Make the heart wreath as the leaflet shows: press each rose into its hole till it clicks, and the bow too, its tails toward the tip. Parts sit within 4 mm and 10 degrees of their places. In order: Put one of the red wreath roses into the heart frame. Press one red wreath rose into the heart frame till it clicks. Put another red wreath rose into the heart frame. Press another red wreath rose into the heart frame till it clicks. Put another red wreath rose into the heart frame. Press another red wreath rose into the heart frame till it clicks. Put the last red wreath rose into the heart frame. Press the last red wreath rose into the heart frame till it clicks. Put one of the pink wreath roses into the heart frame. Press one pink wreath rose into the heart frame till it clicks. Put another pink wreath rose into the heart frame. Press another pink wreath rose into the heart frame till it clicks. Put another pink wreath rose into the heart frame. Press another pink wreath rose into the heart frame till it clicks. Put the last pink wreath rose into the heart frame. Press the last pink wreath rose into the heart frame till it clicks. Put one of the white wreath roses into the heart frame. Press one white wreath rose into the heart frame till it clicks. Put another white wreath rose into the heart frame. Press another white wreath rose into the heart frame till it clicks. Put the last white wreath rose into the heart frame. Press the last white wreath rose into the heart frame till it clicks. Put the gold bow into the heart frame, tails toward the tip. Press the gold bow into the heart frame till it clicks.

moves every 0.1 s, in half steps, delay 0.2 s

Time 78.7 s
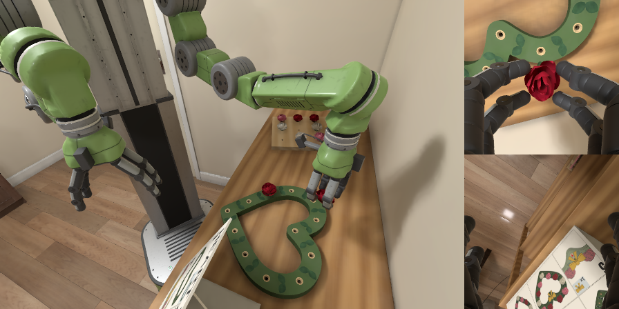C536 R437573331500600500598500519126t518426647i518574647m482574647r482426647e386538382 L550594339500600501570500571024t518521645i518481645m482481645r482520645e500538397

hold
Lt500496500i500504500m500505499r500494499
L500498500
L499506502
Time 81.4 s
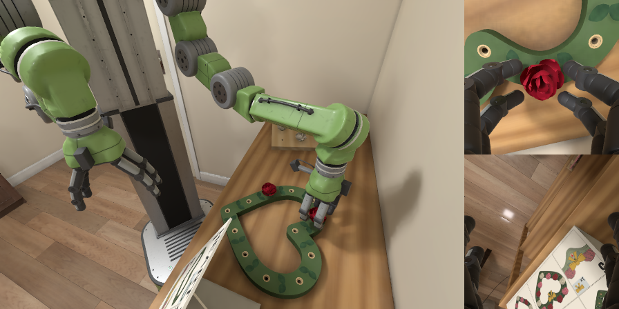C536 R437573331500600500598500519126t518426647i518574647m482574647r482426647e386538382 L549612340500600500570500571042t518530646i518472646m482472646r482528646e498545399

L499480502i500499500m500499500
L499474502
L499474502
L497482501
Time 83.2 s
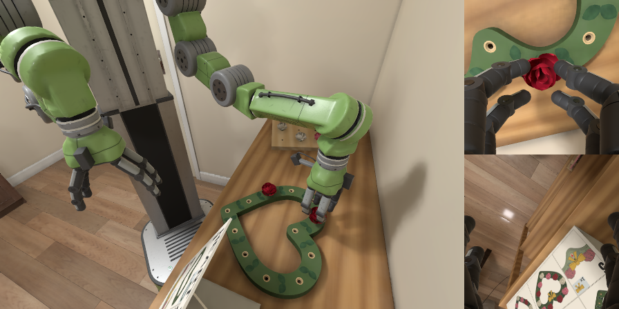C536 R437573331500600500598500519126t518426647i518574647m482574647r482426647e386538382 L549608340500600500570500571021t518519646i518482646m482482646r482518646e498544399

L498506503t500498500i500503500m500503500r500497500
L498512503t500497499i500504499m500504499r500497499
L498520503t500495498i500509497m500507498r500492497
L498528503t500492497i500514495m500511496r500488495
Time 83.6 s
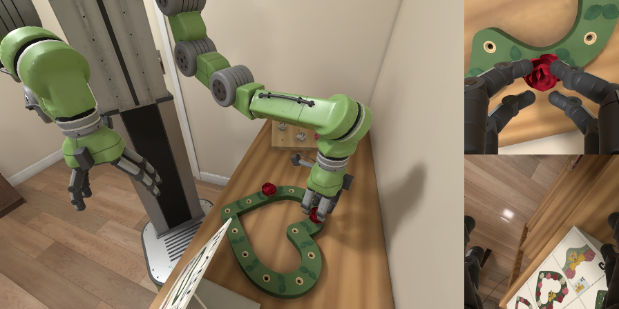C536 R437573331500600500598500519126t518426647i518574647m482574647r482426647e386538382 L549608340500600500570500571015t518515646i518484646m482487645r482516646e498544399

L498532503
L499532504r500488496
hold
hold
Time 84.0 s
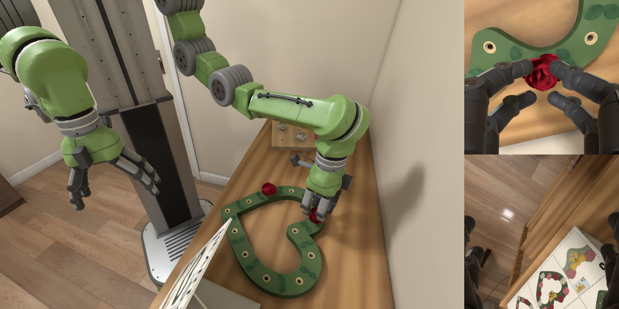C536 R436572331500600500598500519126t518426647i518574647m482574647r482426647e386538381 L549608340501600499570500571015t519515646i518484646m482487645r482515645e499544399

L499508504t500494498i500511496m500508497r500491497
L500482507t500503500i500500499m500497500r500502500
L503448521t500517502i500484502m500483502r500515502
L505422539t500521502i500477503m500477503r500522503
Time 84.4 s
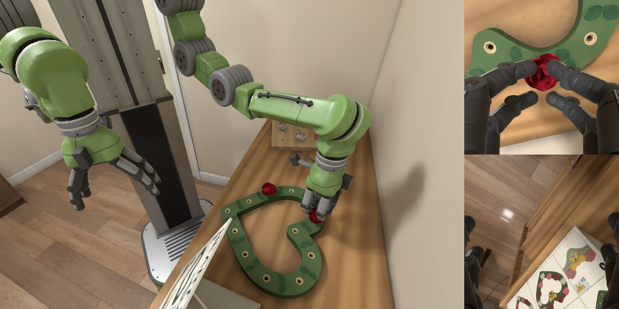C536 R437573331500600500598500518126t518426647i518574647m482574647r482426647e386538381 L549608341500600500570500571005t519510644i518490644m482491644r482511644e499544399

L507442574i500483502
L511474600
L516494611
L519500610
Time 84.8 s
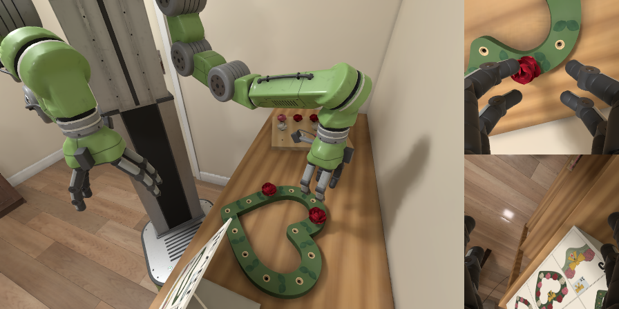C536 R437572331500600500598500519126t518426647i518574647m482574647r482426647e386538382 L551597352500600500570500572046t519532646i518469647m482470647r482530647e496542405

L519502610502502501500
L519502610
L518500612
L516498614
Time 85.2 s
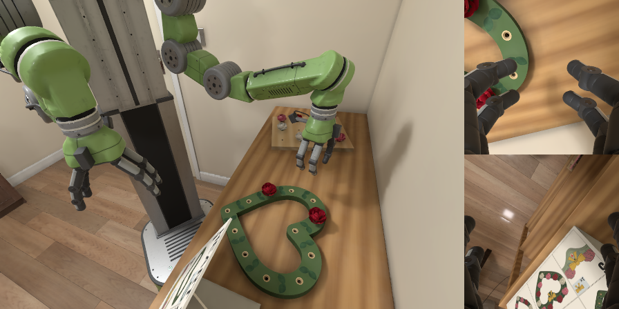C536 R437573331500600500598500519126t518426647i518574647m482574647r482426647e386538382 L554597376500600499571501571049t519532646i518468647m482468647r482532647e492545417

L516498611
L517500609
L517500609
L517500609503502499500
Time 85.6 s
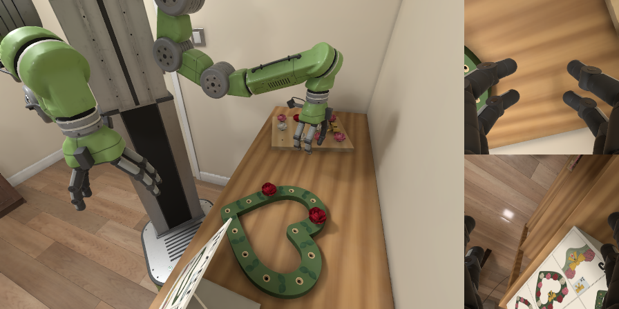C536 R437572331500600500598500519126t518426647i518574647m482574647r482426647e386538382 L558596400499600499571501571049t519532646i518468647m482468647r482532647e488547426

L517500609
L516500611
L518498612
L516498611
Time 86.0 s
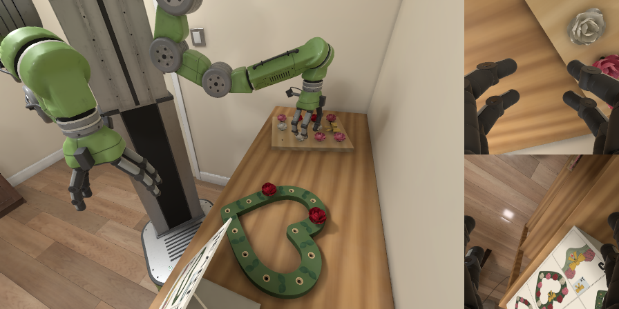C536 R437573331500600500598500519126t518426647i518574647m482574647r482426647e386538381 L562597424499600500571501570049t519532646i518468647m482468647r482532647e487549432

L517500609
L517500609500502500500
L519498610
L517498609
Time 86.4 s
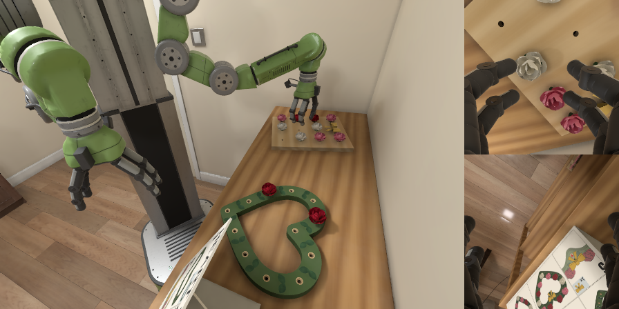C536 R437573331500600500598500519126t518426647i518574647m482574647r482426647e386538381 L566597448499600500571501570049t519532646i518468647m482468647r482532647e490549437

L518500605
L516500599
L512498580
L507496555
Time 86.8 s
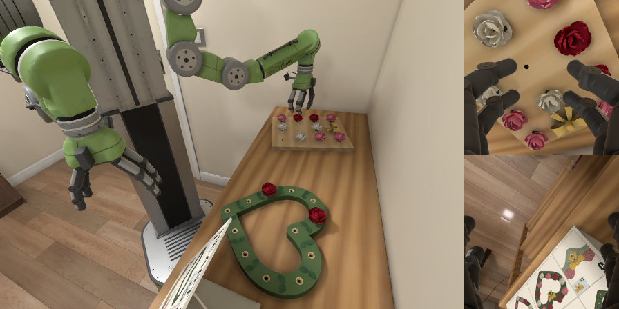C536 R437573331500600500598500519126t518426647i518574647m482574647r482426647e386538381 L570597472499600499572502569049t519532646i518468647m482468647r482532647e498548445

L504498527
hold
L497498501
hold
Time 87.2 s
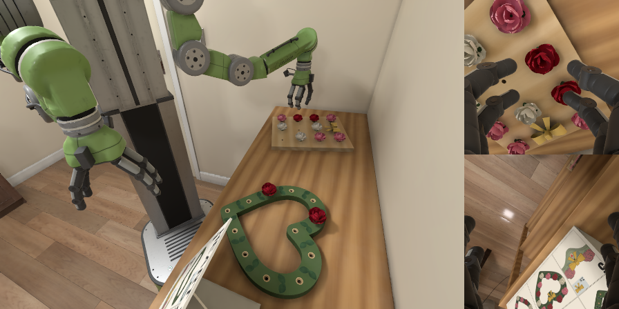C536 R437572331500600500598500519126t518426647i518574647m482574647r482426647e386538381 L571597482499600499572501569049t519532646i518468647m482468647r482532647e502547450

L498502499
L498516499
L498534499
L500548500
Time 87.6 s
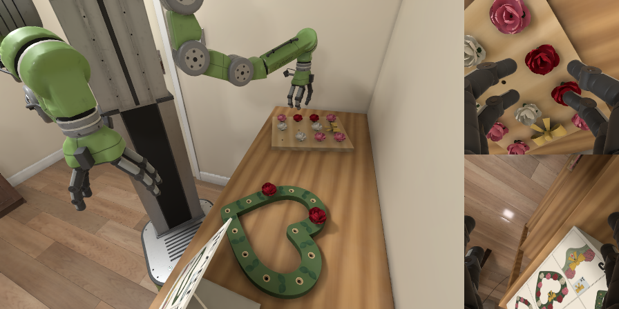C536 R437573331500600500598500519126t518426647i518574647m482574647r482426647e386538381 L571598482499600500572501569049t519532646i518468647m482468647r482532647e502547450

L501556498
L498550499
L497536501
L497518501501500498500
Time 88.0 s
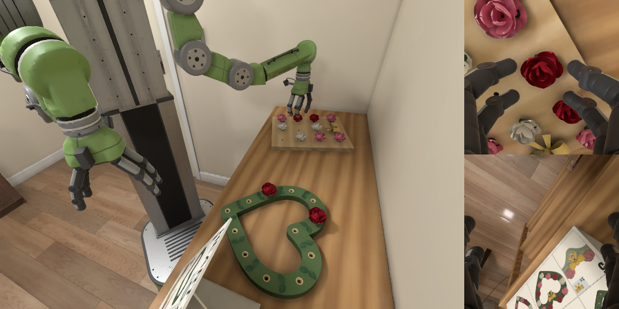C536 R437573331500600500598500519126t518426647i518574647m482574647r482426647e386538381 L571609481499600500572501569049t519532646i518468647m482468647r482532647e502551450

hold
hold
hold
Lt500495500i500506500m500506500r500494500
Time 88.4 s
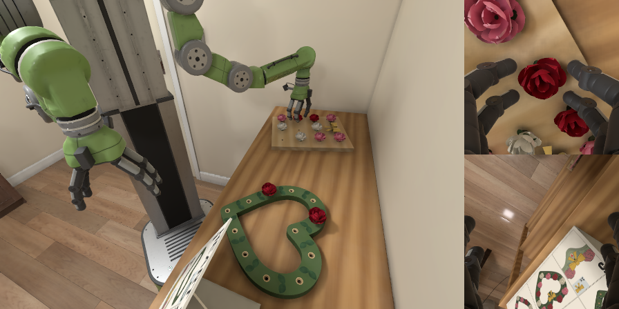C536 R437573331500600500598500519126t518426647i518574647m482574647r482426647e386538381 L571613481499600500572500569049t519532646i518468647m482468647r482532647e501553450

Lt500489500i500511500m500511500r500489500
Lt500499500i500503499m500503499r500497499
Lt500495499i500508498m500508498r500492498
Lt500492497i500512496m500512496r500489496
Lt500494499i500508498m500509498r500491498
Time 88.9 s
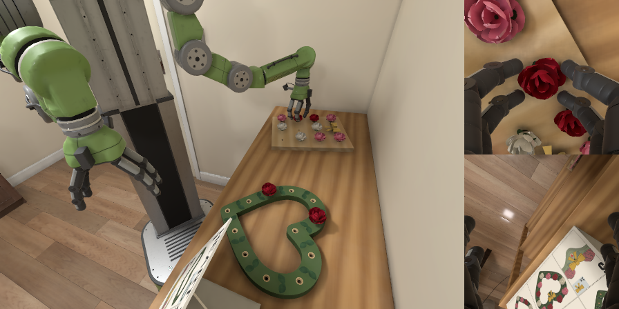C536 R437573331500600500598500519126t518426647i518574647m482574647r482426647e386538381 L571613481499600500572500569038t519528647i518474646m482474647r482526646e501553450

L497484501
L497460501
L497438491
L493422474
